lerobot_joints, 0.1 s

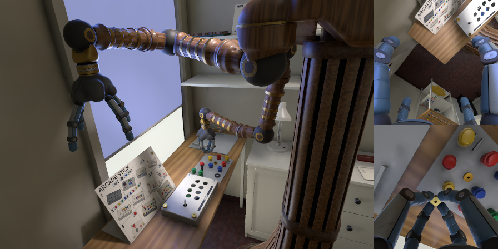R joints -65 4 81 100 -4 -100 -97, 537 -339 927, 1 -1 -100, 16 99 -1, 18, tips 0 -20 179, 19 0 178, 0 18 178, -18 0 179. L joints -27 98 80 118 -102 -95 -2, 526 486 1450, 0 0 -100, 0 -100 0, 195, tips 0 110 179, 110 0 179, 0 -110 179, -110 0 179. Torso joints 643. Base. Camera -27 914 1722, 45 -80 -39, -88 -47 -7
{"right_j1.pos": -65.4, "right_j2.pos": 3.8, "right_j3.pos": 80.8, "right_j4.pos": 100.3, "right_j5.pos": -4.1, "right_j6.pos": -100.2, "right_j7.pos": -97.1, "right_grip.pos": 9, "right_thumb_x.pos": 0.0, "right_thumb_y.pos": -19.6, "right_thumb_z.pos": 178.7, "right_index_x.pos": 19.5, "right_index_y.pos": 0.0, "right_index_z.pos": 178.3, "right_middle_x.pos": 0.5, "right_middle_y.pos": 18.2, "right_middle_z.pos": 178.3, "right_ring_x.pos": -18.4, "right_ring_y.pos": 0.1, "right_ring_z.pos": 178.6, "left_j1.pos": -27.3, "left_j2.pos": 97.8, "left_j3.pos": 79.9, "left_j4.pos": 117.8, "left_j5.pos": -101.6, "left_j6.pos": -95.2, "left_j7.pos": -1.8, "left_grip.pos": 100, "left_thumb_x.pos": 0.0, "left_thumb_y.pos": 109.8, "left_thumb_z.pos": 178.8, "left_index_x.pos": 109.9, "left_index_y.pos": 0.0, "left_index_z.pos": 178.8, "left_middle_x.pos": 0.0, "left_middle_y.pos": -109.9, "left_middle_z.pos": 178.8, "left_ring_x.pos": -109.9, "left_ring_y.pos": 0.0, "left_ring_z.pos": 178.8, "t1.pos": 642.8, "forward.pos": 0.0, "left.pos": 0.0, "turn_left.pos": 0.0}

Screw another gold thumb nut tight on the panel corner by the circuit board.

{"right_j1.pos": -71.4, "right_j2.pos": -0.2, "right_j3.pos": 77.4, "right_j4.pos": 102.0, "right_j5.pos": 0.3, "right_j6.pos": -101.9, "right_j7.pos": -98.4, "right_grip.pos": 2, "right_thumb_x.pos": 0.0, "right_thumb_y.pos": -11.3, "right_thumb_z.pos": 174.9, "right_index_x.pos": 8.5, "right_index_y.pos": 1.0, "right_index_z.pos": 173.3, "right_middle_x.pos": 0.1, "right_middle_y.pos": 7.0, "right_middle_z.pos": 172.4, "right_ring_x.pos": -6.7, "right_ring_y.pos": 0.0, "right_ring_z.pos": 172.4, "left_j1.pos": -27.2, "left_j2.pos": 97.8, "left_j3.pos": 79.9, "left_j4.pos": 117.7, "left_j5.pos": -101.5, "left_j6.pos": -95.2, "left_j7.pos": -1.7, "left_grip.pos": 100, "left_thumb_x.pos": 0.0, "left_thumb_y.pos": 109.8, "left_thumb_z.pos": 178.8, "left_index_x.pos": 109.9, "left_index_y.pos": 0.0, "left_index_z.pos": 178.8, "left_middle_x.pos": 0.0, "left_middle_y.pos": -109.9, "left_middle_z.pos": 178.8, "left_ring_x.pos": -109.9, "left_ring_y.pos": 0.0, "left_ring_z.pos": 178.8, "t1.pos": 642.7, "forward.pos": -0.1, "left.pos": 0.0, "turn_left.pos": 0.0}
